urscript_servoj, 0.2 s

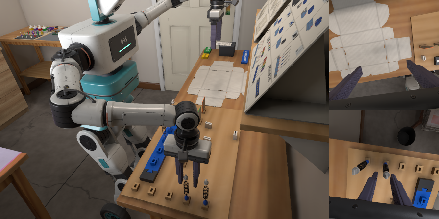R joints 90 52 -98 76 -88 83 -69, 536 -372 85, -1 0 -100, -100 -4 1, 37. L joints 122 58 -106 90 -73 102 -149, 466 363 284, 0 0 -100, 0 -100 0, 128. Torso joints 360. Base. Camera 692 -838 700, -35 75 -56, 93 37 -8
servoj([1.5781, 0.9081, -1.7164, 1.3220, -1.5278, 1.4415, -1.1965]) # right
rq_move(182) # right
servoj([2.1326, 1.0185, -1.8498, 1.5632, -1.2820, 1.7761, -2.6057]) # left
rq_move(0) # left
set_torso([0.360])
set_base([0.000, 0.000, 0.0000])

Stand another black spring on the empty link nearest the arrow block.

servoj([1.5524, 0.9287, -1.7185, 1.2894, -1.5386, 1.4124, -1.2474]) # right
servoj([2.1322, 1.0190, -1.8501, 1.5625, -1.2820, 1.7759, -2.6068]) # left
